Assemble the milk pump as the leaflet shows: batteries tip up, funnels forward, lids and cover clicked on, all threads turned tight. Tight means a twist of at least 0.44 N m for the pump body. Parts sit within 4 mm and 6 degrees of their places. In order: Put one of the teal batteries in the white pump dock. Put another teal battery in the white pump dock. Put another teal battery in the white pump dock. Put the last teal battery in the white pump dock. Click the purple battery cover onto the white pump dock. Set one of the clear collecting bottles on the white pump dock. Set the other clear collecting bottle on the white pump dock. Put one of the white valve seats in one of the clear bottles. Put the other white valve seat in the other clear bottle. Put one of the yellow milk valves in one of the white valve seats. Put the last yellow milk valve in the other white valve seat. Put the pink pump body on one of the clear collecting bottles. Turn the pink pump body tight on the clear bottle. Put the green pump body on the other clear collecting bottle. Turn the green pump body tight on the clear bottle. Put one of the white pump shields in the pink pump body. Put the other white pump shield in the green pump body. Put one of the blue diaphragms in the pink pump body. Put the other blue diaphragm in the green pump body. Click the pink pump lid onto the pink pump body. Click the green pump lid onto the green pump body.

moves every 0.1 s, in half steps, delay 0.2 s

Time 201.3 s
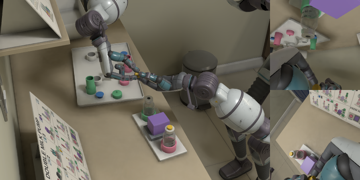C540 R493740566589546500464569437001t522542653i524571655m509556578e501697688 L501745566411455498535432436005t522460652i524424655m509446580e654802529

Rt500499500
Rt500497500i499503500
Rt500494500i499508500m500498503
Rt500495500m500499505
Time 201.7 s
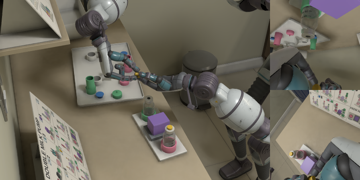C540 R493740566589546500464569437004t521540653i524572655m509556578e501697688 L501745566411455498535432436006t522460652i524424655m509445579e654802529

Rt500497500m500499510
Rt500500501
Rt500501500m500500504
R496498500m500500503 L504500500500500498500
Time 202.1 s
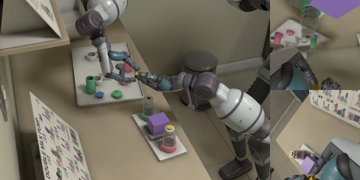C540 R493740566589546500464569437012t521535653i523580655m509554586e501697688 L501745566411455498535432436006t522460652i524424655m509445579e654802529

R478490504498500502500m500500503 L520508500504500496500
R462484512494498506500 L536518500508502490500
R464490546484492516500m500500503e500496544 L538520502520508476500
R472502582474484528500e504500594 L528514502534512462500
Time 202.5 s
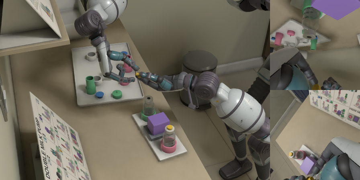C540 R490738566588547500464568436011t521536653i523580655m509554590e501697688 L504746566409458497534433434006t522460652i524424655m509445579e658802528

R484510604470480534500e510508620 L516506506542512454500
R494516606470478534500e518518626 L506504506544510452500
R500520604472476534500e524520620 L500502502544504452500
R502524600474474534500e530522616 L498504500544500452500
